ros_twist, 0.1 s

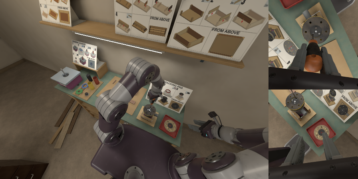R 323 -245 381, 33 47 -82, 82 -58 -1, 44. L 420 49 323, 1 0 -100, -71 71 -1, 33. Base. Camera 9 30 975, 55 25 -79, 42 -91 0

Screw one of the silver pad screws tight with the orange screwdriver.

right_twist: {linear: {x: 0.000, y: 0.000, z: 0.000}, angular: {x: 0.00, y: 0.00, z: 0.00}}
right_gripper: {position: 0.044}
left_twist: {linear: {x: 0.011, y: -0.002, z: 0.000}, angular: {x: 0.02, y: -0.02, z: -2.12}}
left_gripper: {position: 0.000}
cmd_vel: {linear: {x: 0.000, y: 0.000}, angular: {z: 0.00}}
